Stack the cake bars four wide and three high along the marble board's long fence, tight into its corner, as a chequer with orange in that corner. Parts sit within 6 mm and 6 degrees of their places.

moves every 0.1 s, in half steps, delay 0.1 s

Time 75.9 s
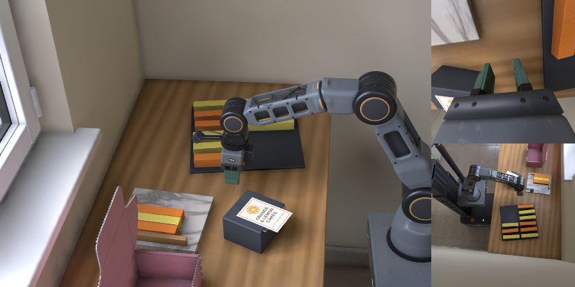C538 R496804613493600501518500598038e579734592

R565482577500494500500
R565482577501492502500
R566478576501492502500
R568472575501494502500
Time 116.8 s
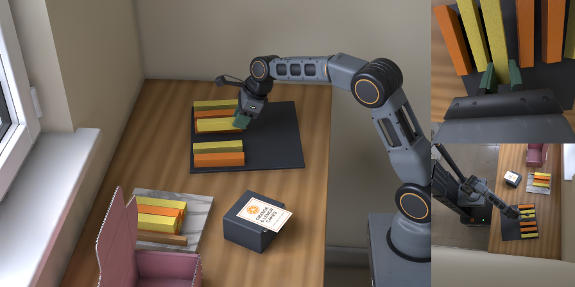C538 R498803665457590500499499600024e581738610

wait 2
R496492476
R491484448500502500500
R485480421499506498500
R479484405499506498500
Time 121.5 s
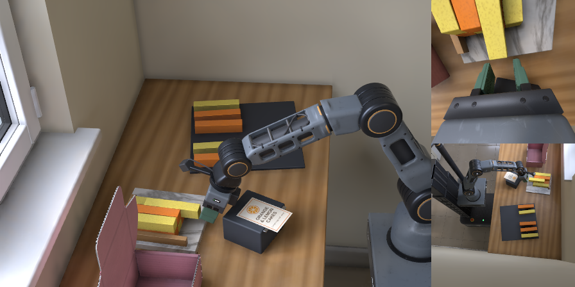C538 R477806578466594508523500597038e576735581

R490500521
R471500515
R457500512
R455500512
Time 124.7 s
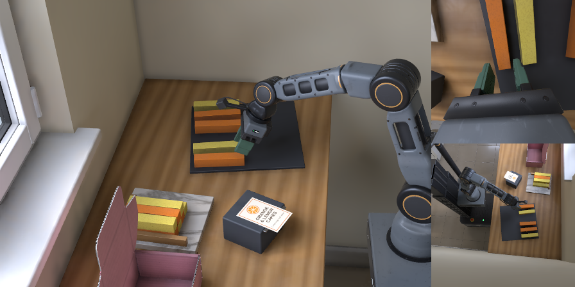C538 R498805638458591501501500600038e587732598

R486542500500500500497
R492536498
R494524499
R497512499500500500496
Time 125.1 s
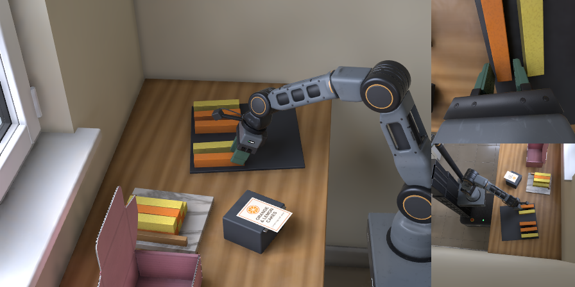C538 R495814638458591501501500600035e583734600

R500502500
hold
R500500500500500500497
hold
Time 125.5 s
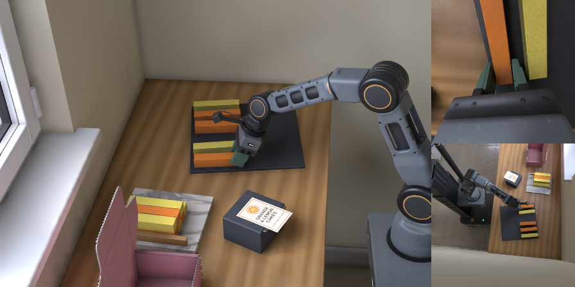C538 R495814638458591501501500600030e583734600

R500500500500500500497
hold
R500500500500500500497
hold
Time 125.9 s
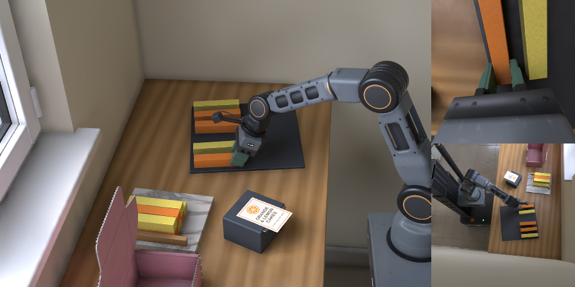C538 R495814638458591501501500600027e583734600

hold
R500500500500500500497
hold
hold
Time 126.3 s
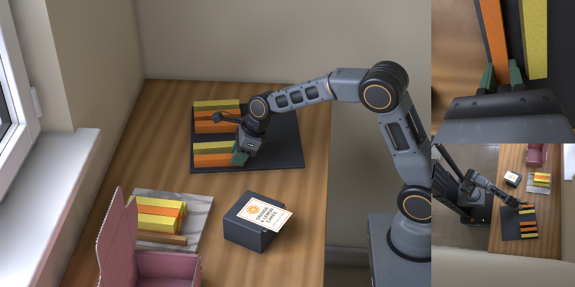C538 R495814638458591501501500600024e583734600

hold
R503490501
R506480501
R510464500
R512454499
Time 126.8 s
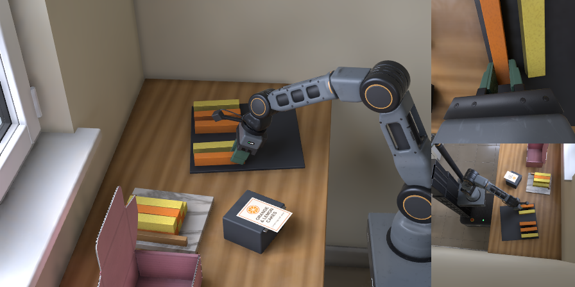C538 R496811638458591501501500600023e585733599

R514454500
R513466501
R507482500
hold
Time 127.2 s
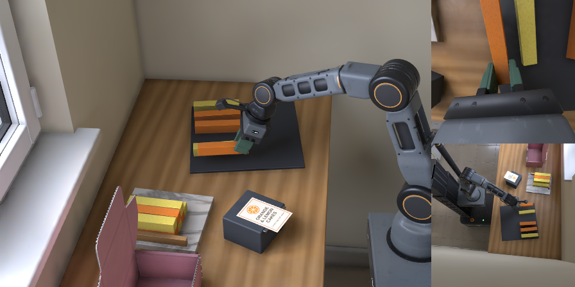C538 R498803638458591501501500600023e589731597

hold
R495486482500502500500
R487472460500504500500
R474464438500506500500
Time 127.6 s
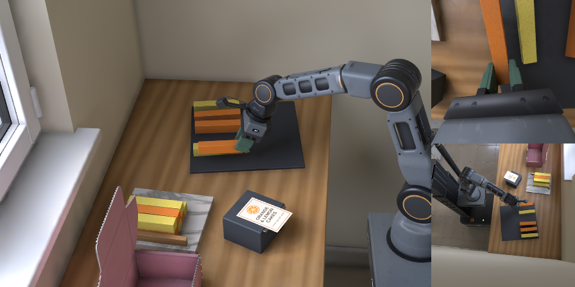C538 R498801635458591501502500600023e590730595

R465468424500508500500
R461468418500510500500
R461470418499512498500
R460480423500512500500
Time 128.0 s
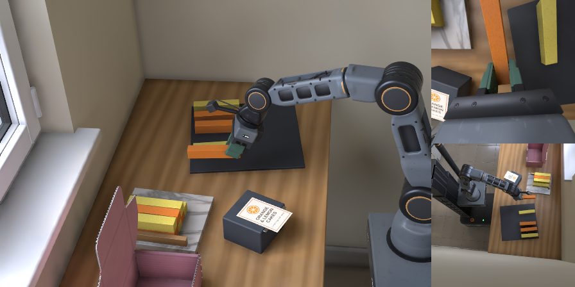C538 R490793619458591504509500600023e589730590

R462488427500512500500
R461498425498512501500
R456506421499512503500
R453512421499510503500
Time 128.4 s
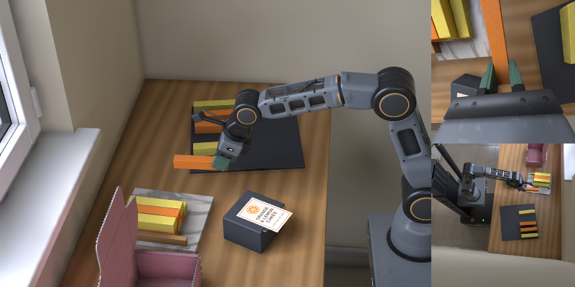C538 R481792602459591508518500598023e583732587

R455512424499508503500
R462512441
R472512463500502500500
R484508484
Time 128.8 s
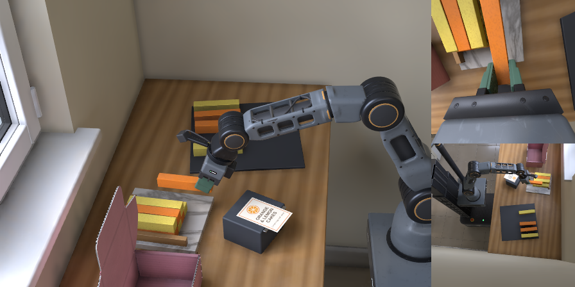C538 R472794587459591510524500597023e575735583

hold
R500498500
hold
R500500500
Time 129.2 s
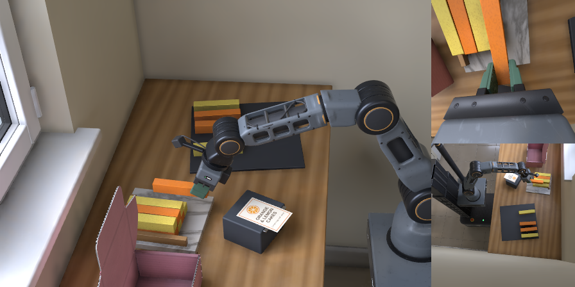C538 R470795586459591510524500597023e575736583

R494510499499502503500
R489520498
R486530497
R486534497
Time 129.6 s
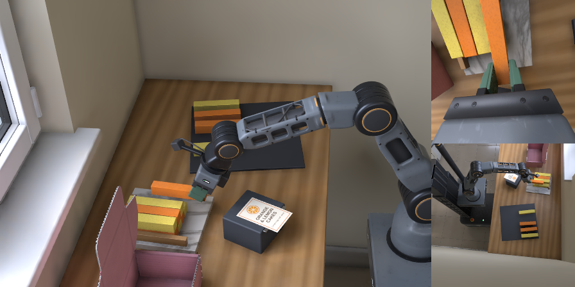C538 R468799586458590510525500597023e572737582

R491532497
R494524495
R496514498
R497508499500500500515
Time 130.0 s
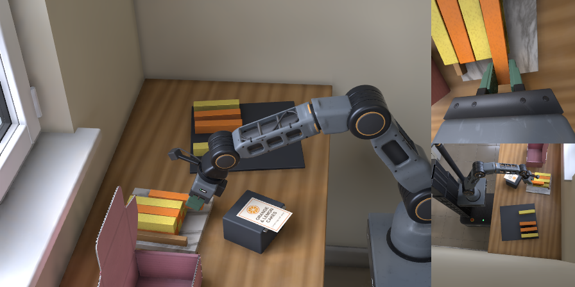C538 R467805585458590510525500597023e570739582

hold
hold
hold
hold
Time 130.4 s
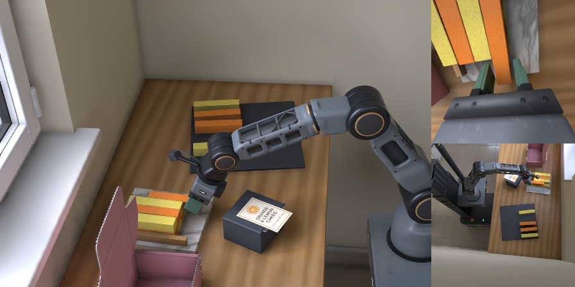C538 R467805585458590510525500597038e569739582

hold
R512500497501500497500
R529500492498500494500
R550500488498500489500
R563502489497500488500
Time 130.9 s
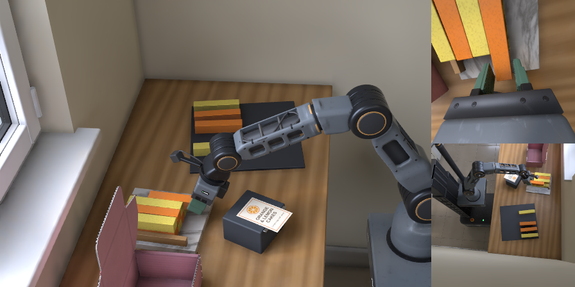C538 R471805584461592510525500597038e573737582

R551502507497500492500
R525502526499500496500
R503502529
R489500522
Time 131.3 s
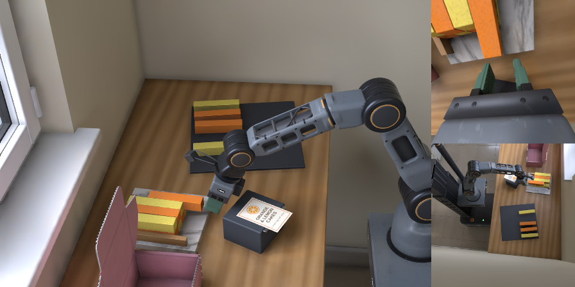C538 R480806586466594509525500597038e578734583

R471500515
R459500511
R456502510
R461500510
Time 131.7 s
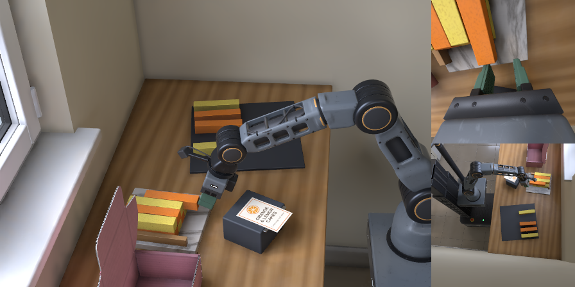C538 R473806589466594509525500597038e571738584

R471500508
R483500504
R491498501
R496500501
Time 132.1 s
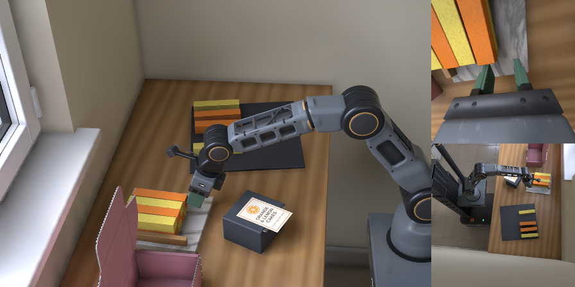C538 R467806591466594509525500597038e567740584

R498500501
hold
hold
hold
R513496505
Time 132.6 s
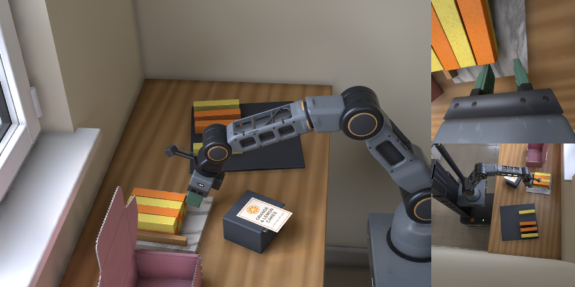C538 R467806591466594509525500597038e567740585

R527492515
R535486541498498501500
R537482569499496503500
R537480586499494503500
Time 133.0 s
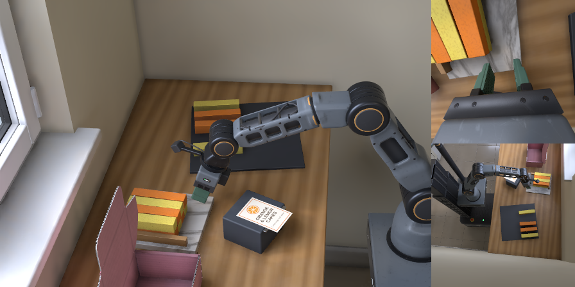C538 R473803597465593508524501597038e574736587

R538480591501494504500
R536480592501494504500
R535480590502492506500
R533484587502492506500
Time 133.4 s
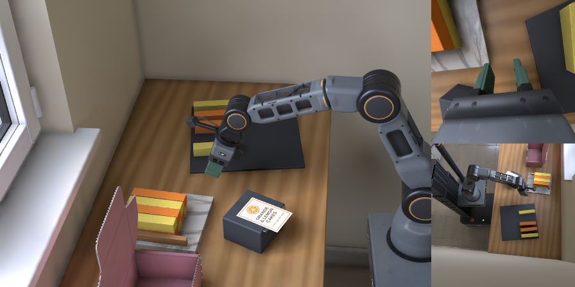C538 R481799617461592506519501598038e581733593

R529488582502494506500
R527496586501492509500
R526502591502492511500
R527506596502492511500
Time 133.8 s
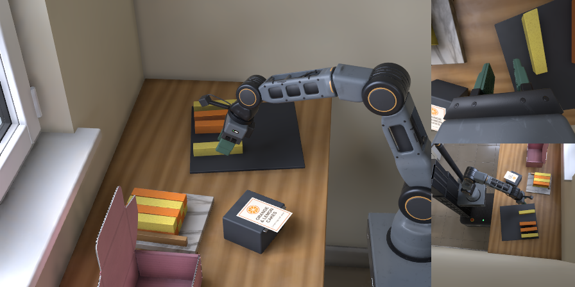C538 R488797637455589505512501599038e584733598

R525510597501492509500
R525510597502494511500
R525510597502494511500
R524512595501494509500
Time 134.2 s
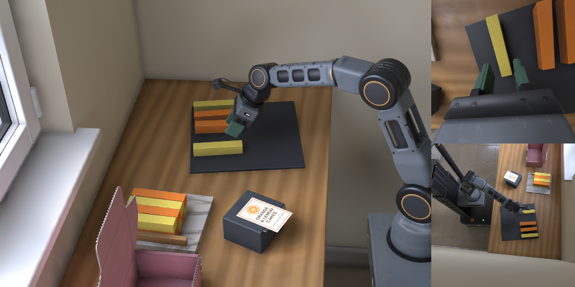C538 R494799658448585503507501600038e584735607

R522514592501494509500
R514514570
R507514549
R501510523
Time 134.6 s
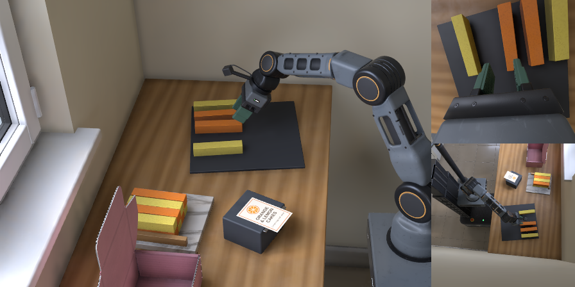C538 R498802675444583502503500600038e582740615

hold
R500498500501500502500
hold
hold
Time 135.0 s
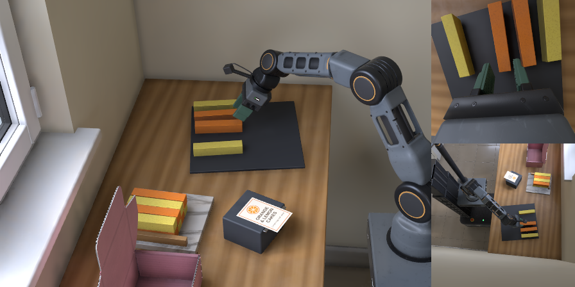C538 R498803677443582502503500600038e582740616

R494514499499498498500
R489528498
R484540499
R486542500500500500497
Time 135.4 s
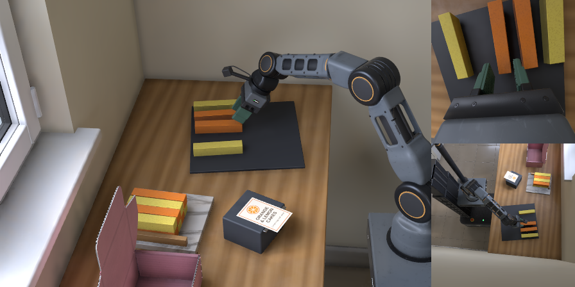C538 R496807677444583501502501600038e579742618

R491536501500500500496
R496524501
R499512498500500500497
hold
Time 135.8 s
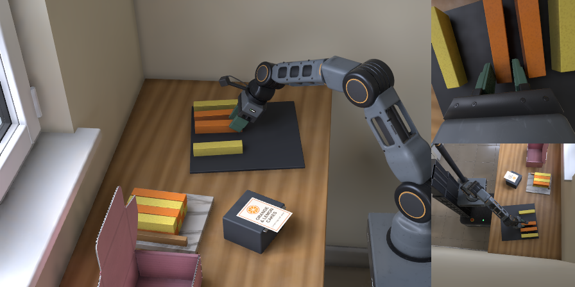C538 R495814677444583501502501600031e577744619

hold
R500498500500500500497
hold
R500500500500500500497
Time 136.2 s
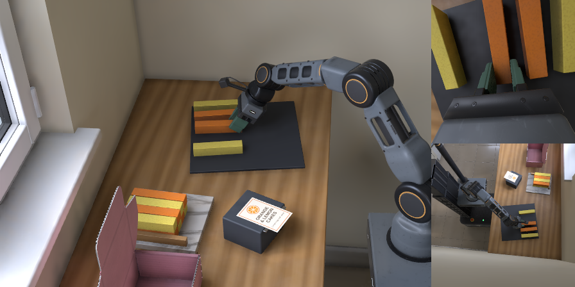C538 R495814677444583501502501600028e577744619

hold
hold
R500500500500500500497
hold
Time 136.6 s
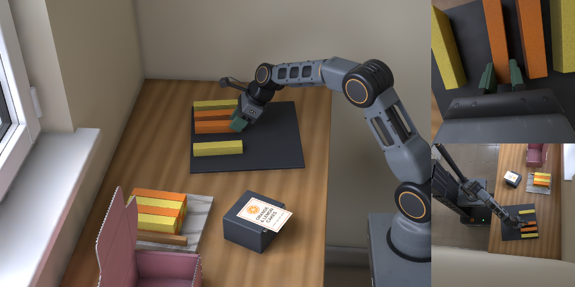C538 R495814677444583501502501600025e578743619

hold
hold
R503492501
R506480501
R508464502
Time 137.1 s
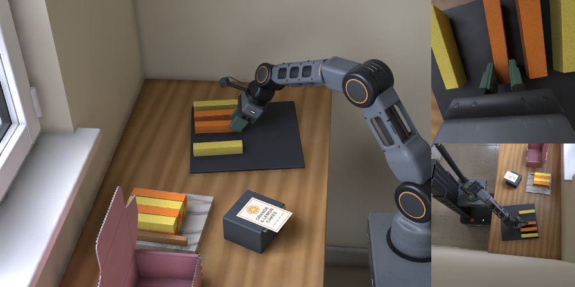C538 R495813677444583501502501600024e578743618

R512454499
R514454500
R514464500
R507480500
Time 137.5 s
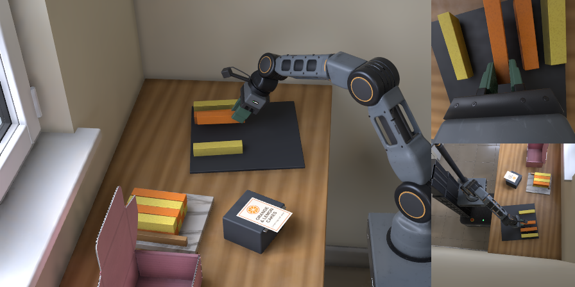C538 R498803677444583501502500600024e581740616

R503494501
hold
hold
R493492476
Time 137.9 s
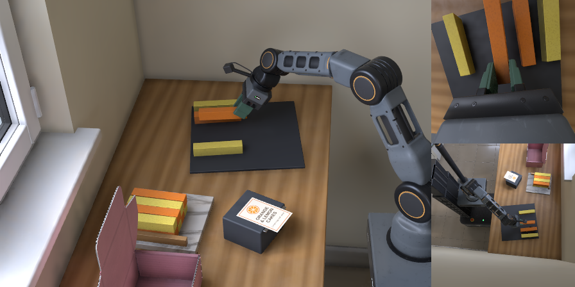C538 R498802677444583501502501600024e582740616

R483484451
R475480428502502499500
R469484415501504497500
R463484407501506497500
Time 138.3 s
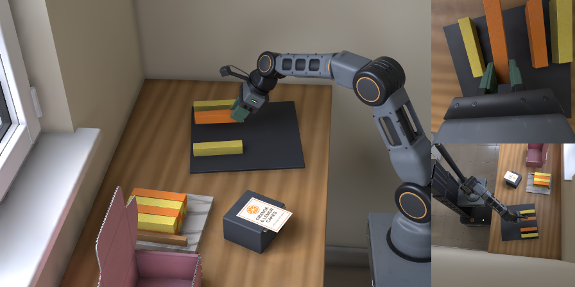C538 R494799665445583502503500600024e583736608

R460484406499506498500
R461486408499504498500
R462486409499506498500
R463486407500506500500
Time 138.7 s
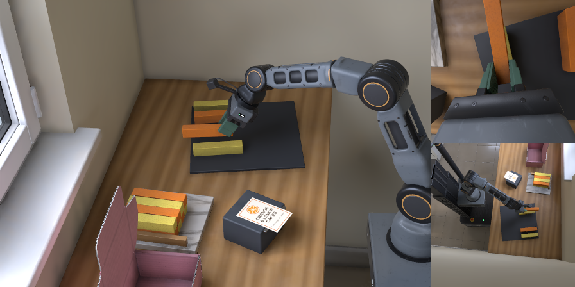C538 R485796645446584504508500600024e583734600

R461486408500506500500
R465486413500506500500
R467488420500506500500
R471490425500504500500
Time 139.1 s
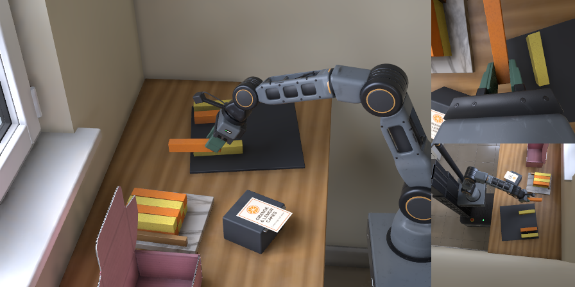C538 R477793625447584507513500599024e582733593

R471492425500504500500
R469490419499506503500
R465488410499506503500
R466488407501506502500
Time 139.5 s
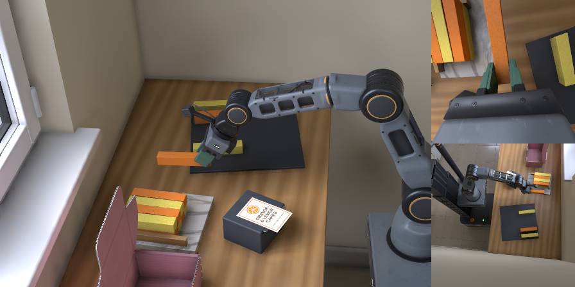C538 R470791608447584509517500599024e579734588

R465488406501506502500
R465488406499506503500
R464490408499504503500
R464492408499504503500
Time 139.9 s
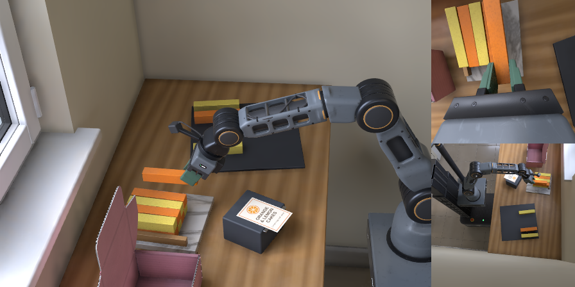C538 R462788587446583512522500598024e572737582

R463492411499504503500
R468496432
R476502454
R487502477
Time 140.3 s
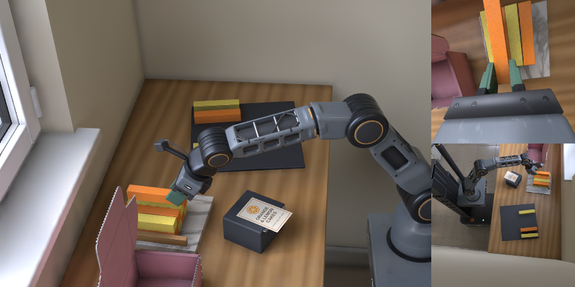C538 R455787570446583514524500597024e565742576

R495500493
hold
hold
R494512502
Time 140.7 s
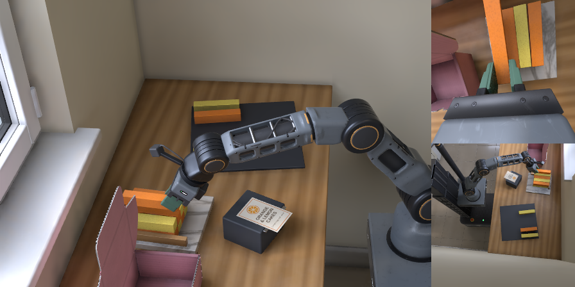C538 R454787568446583513524500597024e564743575

R488524501
R487534499
R489536498
R489532495
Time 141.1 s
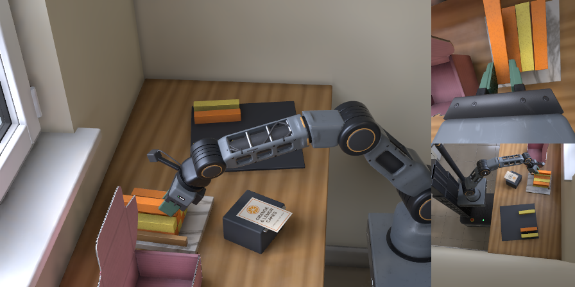C538 R451793568446583513524500597024e562745575

R491524494
R497512495
R499506498501500502514
hold
